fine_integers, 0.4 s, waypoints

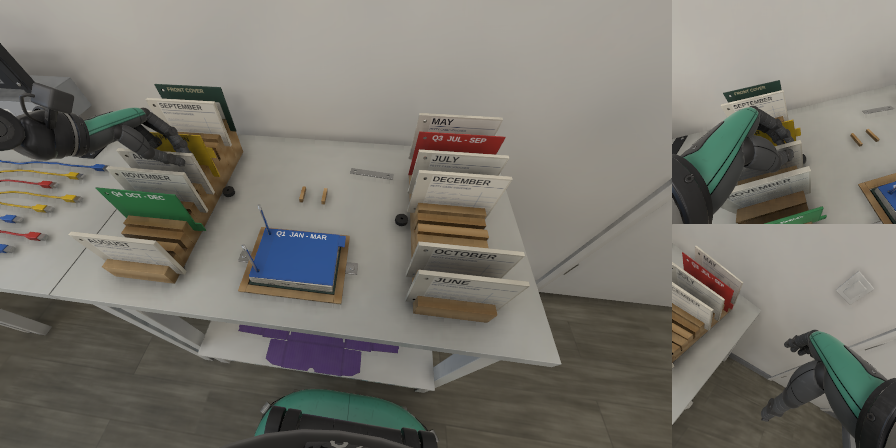R 404 -404 258, 1 1 -100, 100 0 1, 96, tips 15 -12 123, 21 106 124, 4 106 125, -13 107 122, -28 104 102. L 497 356 142, 18 -48 -86, -98 -9 -16, 2, tips 15 -38 124, 24 -56 125, 7 -56 126, -10 -41 58, -22 -41 53. Base. Head 8 45. Camera 143 11 464, 59 10 -80, 14 -99 -2
40389,-40389,25793,-22149,-22252,-248,9600,1500,-1204,12307,2110,10564,12424,397,10632,12533,-1252,10668,12163,-2813,10436,10223,49669,35607,14171,20446,-19518,6992,227,1508,-3847,12436,2412,-5573,12509,672,-5574,12565,-965,-4077,5763,-2157,-4057,5267,0,0,0,1387,7848

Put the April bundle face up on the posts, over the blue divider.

40398,-40393,25789,-22149,-22252,-246,9600,1492,-1200,12307,2112,10562,12425,393,10631,12533,-1256,10666,12164,-2816,10434,10224,49430,34836,24679,20280,-18616,4756,0,1695,-5314,11874,2262,-4907,12256,597,-4810,12238,-1058,-4252,5577,-2157,-4157,5067,17,16,1,1398,7842
